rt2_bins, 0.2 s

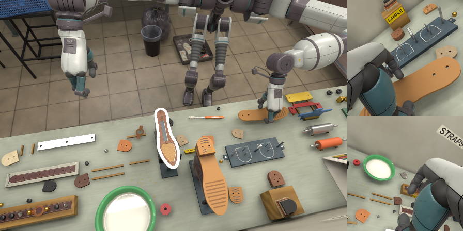R 854 -458 375, 0 0 -100, 100 5 0, 30, tips 24 24 133, 24 93 135, 9 54 92. L 675 238 58, 0 0 -100, -97 -24 0, 33, tips 23 -21 139, 23 -94 140, 8 -56 81. Base. Camera 1247 -159 909, -51 -3 -86, -12 99 3

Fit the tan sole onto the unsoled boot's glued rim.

0 128 128 128 128 128 128 192 128 128 128 128 128 128 128 128 128 129 126 130 128 128 128 216 128 127 128 128 129 127 128 128 127 128 128 128
